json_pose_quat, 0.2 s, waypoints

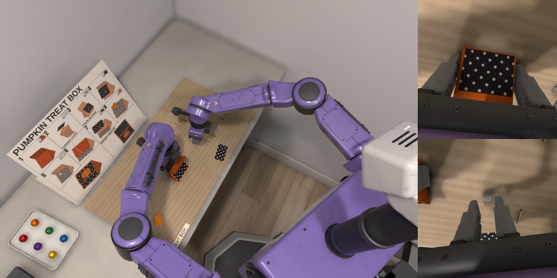R 572 -44 55, 0 0 -100, 64 -77 0, 24. L 545 97 31, -16 -7 -99, 40 -92 0, 79. Base. Camera 171 313 1074, 32 -34 -88, -61 -79 8
{"right": {"position": [0.572, -0.044, 0.055], "rotation": [0.002, -0.941, -0.338, -0.001], "gripper": 0.024}, "left": {"position": [0.545, 0.097, 0.031], "rotation": [0.017, 0.976, 0.201, -0.084], "gripper": 0.079}, "base": [0.000, 0.000, 0.000]}

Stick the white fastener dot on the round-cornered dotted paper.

{"right": {"position": [0.572, -0.044, 0.040], "rotation": [0.002, -0.940, -0.340, -0.002]}, "left": {"position": [0.546, 0.096, 0.031], "rotation": [0.019, 0.976, 0.202, -0.083], "gripper": 0.070}, "base": [0.000, 0.000, 0.001]}
